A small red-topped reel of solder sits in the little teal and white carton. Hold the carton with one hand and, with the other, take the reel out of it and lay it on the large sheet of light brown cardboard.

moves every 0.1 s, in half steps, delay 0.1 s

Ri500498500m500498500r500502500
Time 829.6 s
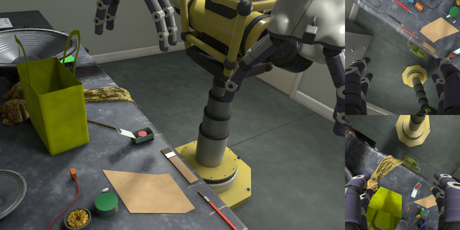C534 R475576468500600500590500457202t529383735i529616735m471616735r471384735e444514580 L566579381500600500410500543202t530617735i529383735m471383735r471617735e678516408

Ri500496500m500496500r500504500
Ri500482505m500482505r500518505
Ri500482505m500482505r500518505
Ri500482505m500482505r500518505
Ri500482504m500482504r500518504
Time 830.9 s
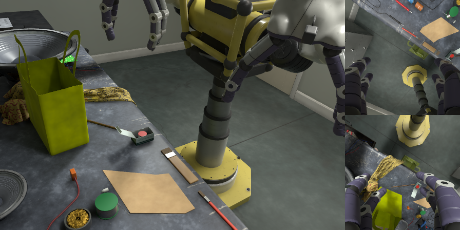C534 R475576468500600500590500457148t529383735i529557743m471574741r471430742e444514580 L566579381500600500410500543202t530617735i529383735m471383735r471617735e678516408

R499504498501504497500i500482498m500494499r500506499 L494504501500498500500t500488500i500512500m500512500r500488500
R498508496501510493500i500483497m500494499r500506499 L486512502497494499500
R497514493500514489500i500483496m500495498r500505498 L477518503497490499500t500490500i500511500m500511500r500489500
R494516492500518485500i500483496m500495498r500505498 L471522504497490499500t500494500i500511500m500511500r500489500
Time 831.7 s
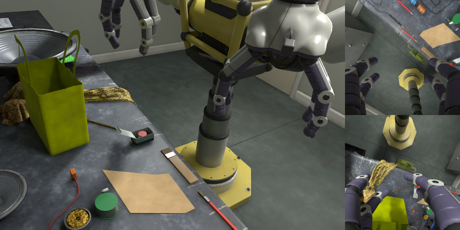C534 R474581465517599499577486438104t529383734i529512733m471559736r471445737e438521580 L556586382503600496405504530162t530597735i529409735m471409735r471591735e669507409

R496520491499522483500i500485493m500495498r500505498 L470520502496490502500t500492500i500511500m500511500r500489500
R496522491499522483500i500485492r500505498 L471522504496490502500t500492500i500511500m500511500r500489500
R497520493499520483500i500485491 L472522506496490502500t500491500i500511500m500511500r500489500
R497520493499520483500i500486491 L472520506498490501500t500491500i500511500m500511500r500489500e475492493
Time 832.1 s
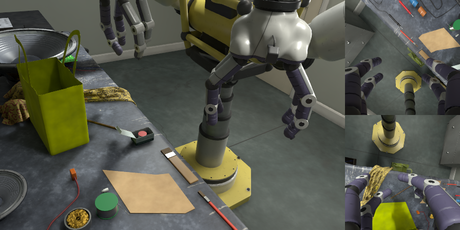C534 R475585463527596496565479427088t529383734i529496725m471554735r471450735e434525581 L551591382504600494403506523141t530587735i529421735m471421735r471579735e664504409

R498520490499520483500i500486491 L471520504498490501500t500491500i500511500m500511500r500488500e476510476
R497522493499522483500i500487490 L470522502496488502500t500491500i500512500m500512500r500488500e473512475
R497520493500522485500i500487490 L471524504498488501500t500490500i500512500m500512500r500488500
R497520493499520483500i500491492e476522519 L470520507498490501500t500490500i500512500m500512500r500488500
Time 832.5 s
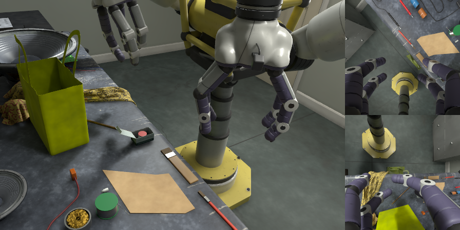C534 R474590461539592491547472417069t529383734i529477712m471554735r471451735e427532584 L543596383506600492401507513112t530574735i529437735m471437735r471563735e655502406

R496522491499520483500i500494493 L470520507496490500500t500490500i500512500m500512500r500488500e466492493
R496524491499522483500i500496494 L470522507496490500500t500489500i500512500m500512500r500488500e470510476
R498526490499522483500i500497495 L468524507498490501500t500488500i500512500m500512500r500488500e470512476
R496522491499522483500i500498495 L469522505498490501500t500488500i500513500m500513500r500488500e467496490
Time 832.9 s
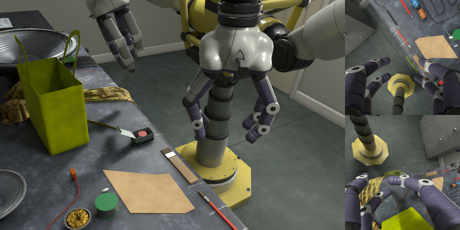C534 R474594459546587485532468411062t529383735i529471704m471554735r471451735e424535587 L538600384507599490401508506087t530562735i529449735m471449735r471551735e649501404

R497524493499522483500i500498495 L468520507498490501500t500488500i500511500m500511500r500489500e467498490
R497524493497522484500i500498495 L469520509498490501500t500487500i500506500m500506500r500494500e468510477
R498524490497520484500i500498495e469540529 L470522507498490501500t500487500i500504500m500504500r500496500e471512478
R499524492499520483500i500498495e467558524 L471520509498490501500t500498499i500503499m500503499r500497499e468510481
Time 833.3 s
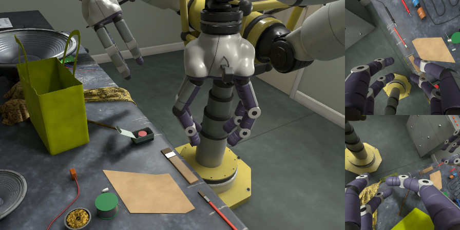C534 R474600456554580476510465407060t529383735i529468698m471554735r471451735e416544594 L530605386509599489400509497057t530544735i529461735m471461735r471539735e638502400

R497524493499522483500i500498495e467558525 L468518512498490501500t500493498i500513497m500513497r500487497e470516476
R496524491499522483500i500499495 L467520510499490503500t500498500i500501500m500501500r500499500e467512480
R499524492499522483500i500499495 L470520511499490503500t500490499i500509498m500509498r500491498e464500492
R499522494499520483500i500499495 L469518514498490501500t500498501i500494502m500494502r500506502e464500492
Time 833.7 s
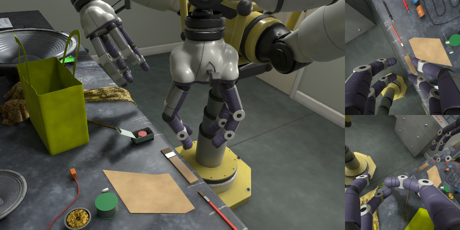C534 R474604454559574467490465407058t529383735i529466691m471554735r471451735e411553599 L523610388510599488401509488045t530538734i529467734m471467734r471533734e630503396

R498524495499520483500i500499495 L467518515499490503500i500495501m500495501r500505501e466514482
R498524490499522483500i500499495 L467518515501490502500e469516483
R499524492499522483500i500499495 L468516516501490502500e468514486
R498522495497522484500i500499495 L467512519502490504500e471520480
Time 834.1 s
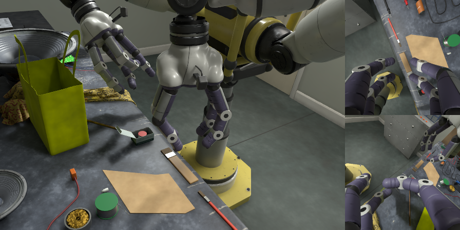C534 R474609452561567458473468409056t529383735i529465686m471554735r471451735e408557603 L517613391511599488402508481049t530537735i529463735m471463735r471537735e624504394

R499522492497520484500i500499495 L468512521502490504500e472516482
R501522493499520483500i500500495e484536527 L470510522502490504500e473504494
R499524494499522483500i500500495e483548525 L469508525503490503500e475506493
R498522495500522485500i500500495e484548529 L470504526504490505500e479520483
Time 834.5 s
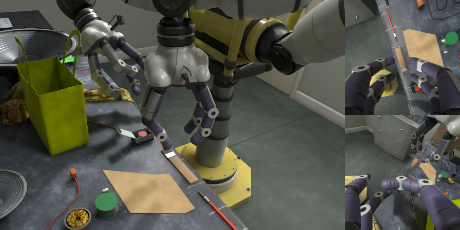C534 R474614449561558447453473416055t529383735i529464678m471554735r471451735e403566610 L509615396510599490404507473049t530537735i529463735m471463735r471537735e615506391

R499522492500520485500i500500495e487534525 L470502526504488505500e484520483
R501522493499520483500i500500495e491524524 L473500527505488507500
R499522494499522483500i500500495 L471498528505490507500
R499522494500522485500i500500495 L473498527504490505500
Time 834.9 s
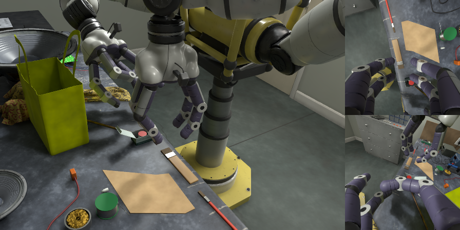C534 R474618447559552439439479423055t529383735i529464673m471554735r471451735e402571614 L503616401507599493406504465049t530537735i529463735m471463735r471537735e612508390

R499522494500522485500i500500495 L473498527507488506500e483502497
R499522494498520486500i500500495 L472498530505488507500e488520483
R501522493498520486500i500500495 L475498527505488507500e488520483
R501524493499520483500i500500495 L475500527504488505500e487508495
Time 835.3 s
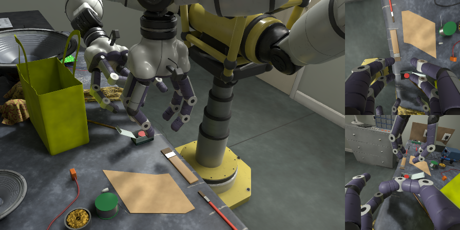C534 R474622445554545429425487435056t529383734i529464666m471554735r471451735e401572618 L497615408504600496410502457049t530537735i529463735m471463735r471537735e607509389

R499518494500520485500i500501495 L476496524504488505500
R500522496501520487500i500501495 L477498523504488505500
R501516493500516489500i500501495 L481498517504490505500e493502499
R502514495500514491500i500501495 L485498515504492505500e494512492
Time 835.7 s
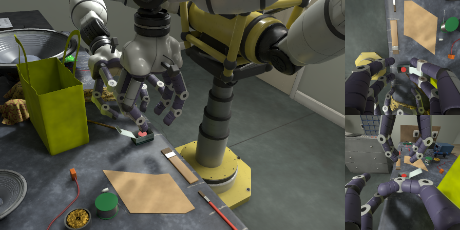C534 R474626443548539421415497447056t529383735i529465660m471554735r471451735e400571620 L491615413502600499414501449049t530537735i529463735m471463735r471537735e604509390

R500510496502508495500 L489500509e498512490
L496500502501498502500e499508494
R498500501500500500500
hold
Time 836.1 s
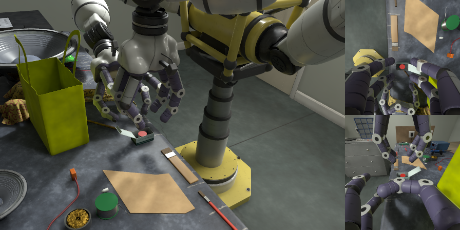C534 R474628442545538419413500451057t529383735i529465656m471554735r471451735e401568620 L489615414500600500416500446049t530537735i529463735m471463735r471537735e603510389

Lt500499500i500501500m500501500r500499500
R506502489 L501504502t500488500i500512500m500512500r500488500
R516508471 L499512503
R525512454 L500522500t500488500i500512500m500512500r500488500
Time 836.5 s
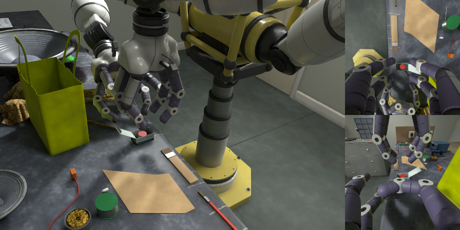C534 R475628440546538419413500451057t529383735i529465656m471554735r471451735e402569616 L489616415500600500416500446032t530528735i529471735m471471735r471529735e602510388

R532512444500502500500 L500526500t500498499i500502499m500502499r500498499
R532510444 L501528502t500495499i500507498m500506498r500494498
R531508447 L501530502t500496500i500505500m500505500r500495500
R523508453 L501532502500502500500t500497499i500505499m500505499r500495499
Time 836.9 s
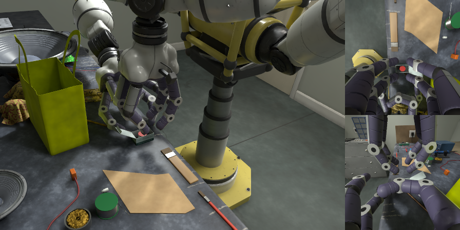C534 R482631428546538419413501451057t529383735i529465656m471554735r471451735e405568603 L489622415500600500416500446018t530522734i529478734m471478734r471522734e601511388

R519504463 L500530500t500494498i500509497m500509497r500491497
R513500475 L500526500501500502500t500499500i500501500m500501500r500499500
R510498483 L500520500t500495499i500506498m500506498r500495498
R504500489 L500512500t500502501i500498501m500498501r500502501
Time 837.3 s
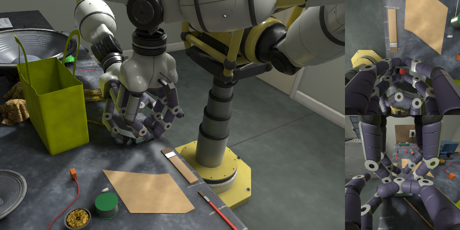C534 R486631422545538419413500451057t529383735i529465656m471554735r471451735e408567596 L489628415500600500415500447010t530518733i529483733m471483733r471518733e600513387

Lt500497499i500506499m500506499r500494499
Lt500501500i500499501m500499501r500501501
L500500500t500496499i500504499m500504499r500496499
Rm500498500r500503500 Lt500503501i500494502m500494502r500505502
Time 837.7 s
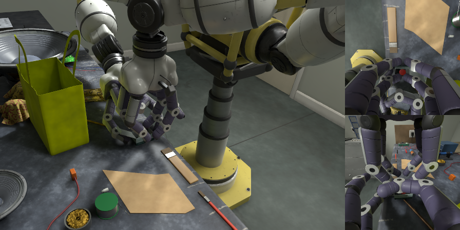C534 R486631421545538419413500452057t529383735i529465656m471554735r471451735e408567595 L489628415500600500415500447006t530517733i529486732m471485732r471515732e600513387

R500500500m500497501r500503501 Lt500503502m500495502
Rr500503501
Rm500497501r500503501
Rm500497501r500503501
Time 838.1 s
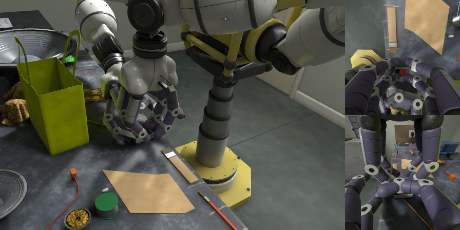C534 R486631421545538419412500452057t529383735i529465656m471552735r471454736e408566595 L489628415500600500415500447013t530520735i529481734m471481734r471519734e600513387

Rm500497501r500503501
Rm500497501r500503501
Rm500497501r500503501
Rm500497501r500503501
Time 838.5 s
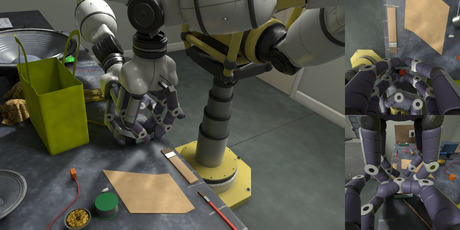C534 R486631421545538419412500452057t529383735i529465656m471548736r471457737e408566595 L489628415500600500415500447014t530520735i529480734m471481734r471519734e600513387

Rm500496501r500503501
Rm500496500r500504500
Rm500495500r500505500
Rm500495500r500505500
Rr500505500
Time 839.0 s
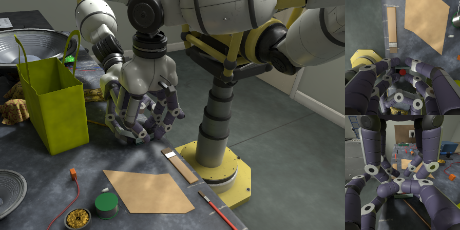C534 R486631421545538419412500452057t529383735i529465656m471544738r471461738e408566595 L489628415500600500415500447014t530520735i529480734m471481734r471519734e600513387

L500502500
L500508500e499508494
L500510500
L500512500
L500510500
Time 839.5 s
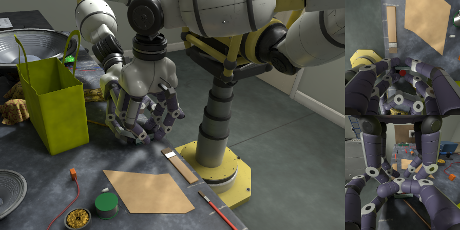C534 R486631421545538419412500452057t529383735i529465656m471544738r471461739e408566595 L489630415500600500415500447014t530520735i529480734m471481734r471519734e599514386

L500508500
L500506500
L500504500
L500504500
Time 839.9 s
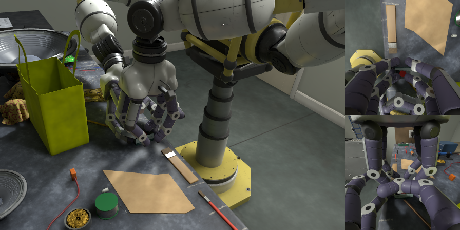C534 R486631421545538419412500452057t529383735i529465656m471544738r471461739e409566595 L489632415500600500415500447014t530520735i529480734m471481734r471519734e599515386

L500504500
L500504500
L500504500
L500500500
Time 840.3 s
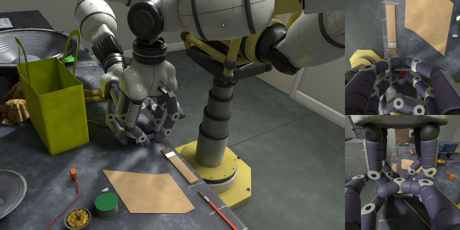C534 R486631421545538419412500452057t529383735i529465656m471544738r471461739e409566595 L489632415500600500415500447014t530520735i529480734m471481734r471519734e599515385

Lm500498501
hold
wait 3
Lt500497500i500501501m500501501r500499501
Lt500494500i500504501m500504501r500496501
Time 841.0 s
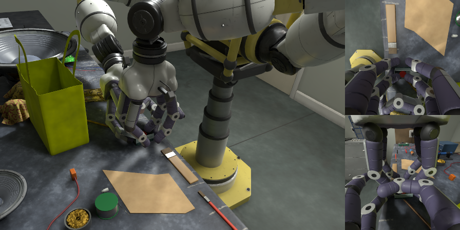C534 R486631421545538419412500452057t529383735i529465656m471544738r471461739e408566595 L489632415500600500415500447014t530520735i529480734m471481734r471519734e599515386

Lm500505500
Lt500494500i500506500m500506500r500494500
Lt500494500i500506500m500506500r500494500
Li500506499m500501499r500498499
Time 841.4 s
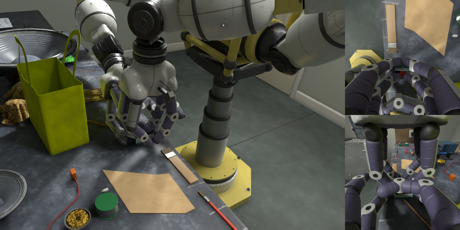C534 R486631421545538419413500452057t529383735i529465656m471544738r471461739e408566595 L489632415500600500415500447000t530512735i529486735m471485736r471516736e599515386

L500502500t500499499i500503498m500505497r500495497
Lt500498498i500505497m500508496r500492496
Lt500499499i500503498m500507498r500493498
Lt500499499m500506498r500493498
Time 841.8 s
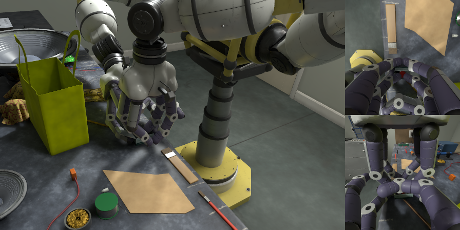C534 R486631421545538419412500452057t529383735i529465656m471544738r471461739e408566595 L489632415500600500415500447000t530511734i529488734m471485735r471516735e599515385

hold
hold
hold
L500494500
L500486500
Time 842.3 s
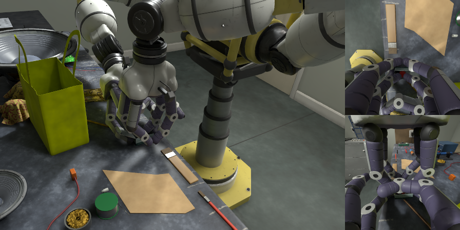C534 R486631421545538419412500452057t529383735i529465656m471544738r471461739e408566595 L489632415500600500415500447000t530511734i529488734m471485735r471516736e599515385

L500474500r500494497
L500466500
L500458500
L500454496
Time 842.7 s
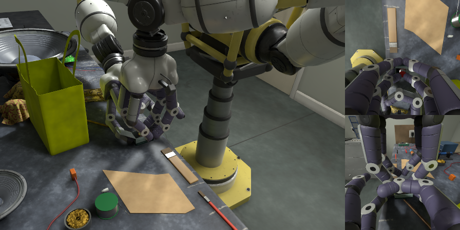C534 R486631421545538419413500452057t529383735i529465656m471544738r471461739e408567595 L489625415500600500415500447000t530511734i529488734m471485735r471516735e601512387

L500454476
L501458449e518508492
L504474426e521520482
L504488411e520524480
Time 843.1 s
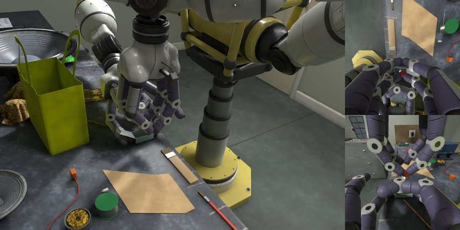C534 R486631421545538419412500452057t529383735i529465656m471544738r471461739e408567595 L490617408499600500415500447000t530511734i529488734m471485735r471516735e604512387

L504502404e518526481
L504508400e513526481
L505516404e510526483
L504520406e506524484
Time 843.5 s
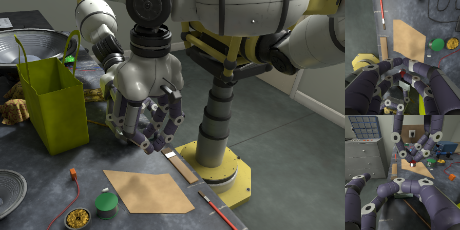C534 R486631421545538419412500452057t529383735i529465656m471544738r471461739e409566595 L491617387500600502415501447000t530511734i529488734m471485735r471516735e608519382

L506532405e503528483
L504540411e501528482
L504548435
L502548460
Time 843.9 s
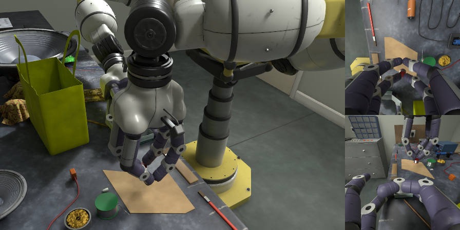C534 R486631421545538419412500452057t529383735i529465656m471544738r471461739e409566595 L493624368500600502415501447000t530511734i529488734m471485735r471516735e609525378

L501540482
L500528496
L500518500
L500512500
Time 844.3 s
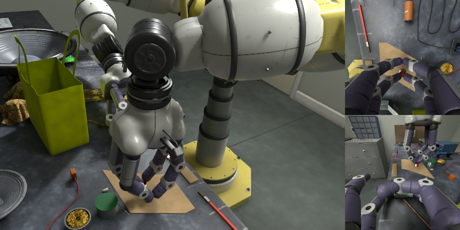C534 R486631421545538419412500452057t529383735i529465656m471544738r471461739e409566595 L493631365500600501415501447000t530511734i529488734m471485735r471516735e609528376

hold
hold
L499500503
hold
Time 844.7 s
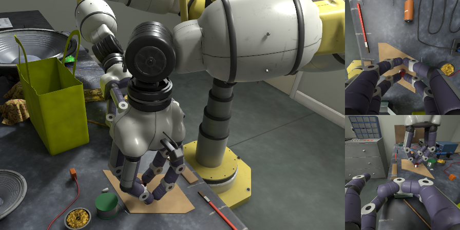C534 R486631421545538419412500452057t529383735i529465656m471544738r471461739e408566595 L493632364500600500415500447000t530511734i529488734m471485735r471515735e609528376

L500500500
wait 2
Lt500501500i500500499m500504498r500496498
Lt500506500i500495500m500498499r500502499
Lt500510500i500491500m500494499r500506499
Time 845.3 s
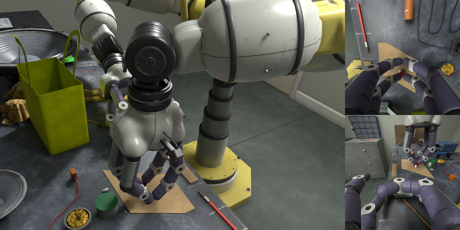C534 R486631421545538419412500452057t529383735i529465656m471544738r471461739e408566595 L493633364500600500415500447000t530511734i529488734m471485735r471515735e609528376

Lt500509501i500491501m500493500r500507500
hold
hold
Lt500501500m500499500
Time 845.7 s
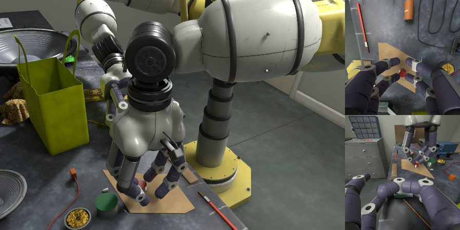C534 R486631421545538419412500452057t529383735i529465656m471544738r471461739e408566595 L493632365500600500415500447017t530522735i529479734m471478735r471522734e609528376

Li500499500
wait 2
Rm500506500r500495500
Rm500507501
Rm500507501r500494500
Rm500504499r500497499
